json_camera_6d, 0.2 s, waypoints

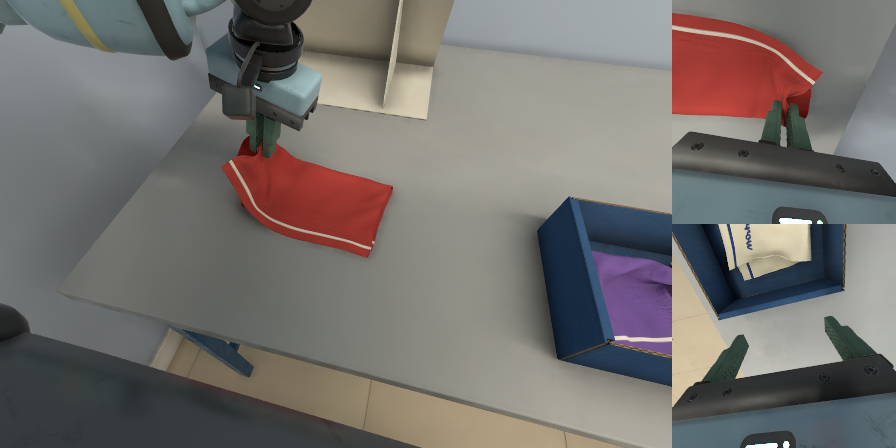R 581 76 252, 0 56 83, 23 -80 55, 100. L -99 -108 418, -23 49 84, -90 -44 1, 9. Base. Head 14 55. Camera 364, 0 -57 -82
{"right": {"position": [0.581, 0.076, 0.252], "rotation": [-0.972, -0.192, 0.135, 0.235, -0.803, 0.547], "gripper": 0.100}, "left": {"position": [-0.099, -0.108, 0.418], "rotation": [-0.374, 0.758, -0.535, -0.900, -0.436, 0.011], "gripper": 0.009}, "base": [0.000, 0.000, 0.000], "head": [0.246, 0.961]}

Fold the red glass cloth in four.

{"right": {"position": [0.581, 0.076, 0.252], "rotation": [-0.972, -0.192, 0.134, 0.235, -0.803, 0.547], "gripper": 0.100}, "left": {"position": [-0.078, -0.105, 0.406], "rotation": [-0.373, 0.756, -0.538, -0.872, -0.484, -0.075], "gripper": 0.005}, "base": [0.000, 0.000, 0.000], "head": [0.246, 0.961]}
